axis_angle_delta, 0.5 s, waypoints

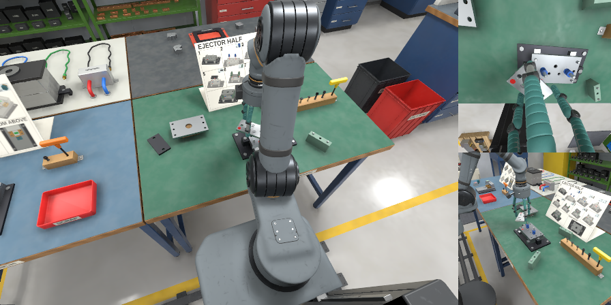R 511 -114 133, 0 0 -100, 73 -68 0, 81. Base. Camera 9 146 748, 54 -18 -82, -31 -95 0

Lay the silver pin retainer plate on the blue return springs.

position: 1.9 -5.9 -0.1; rotation: -0.01 0.00 1.00 39.9; gripper: 7.3
